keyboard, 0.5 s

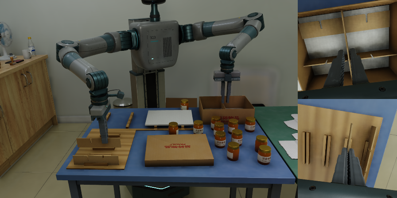R -212 521 945, 0 100 0, -9 0 -100, 2. L 390 512 1303, 0 100 0, 100 0 -9, 14. Base. Camera 603, -2 35 94, 100 5 0

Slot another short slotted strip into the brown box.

R> d57 r74 w39 i4 q4 l11 x2 L> a12 r48 s3 k3 q15 j11
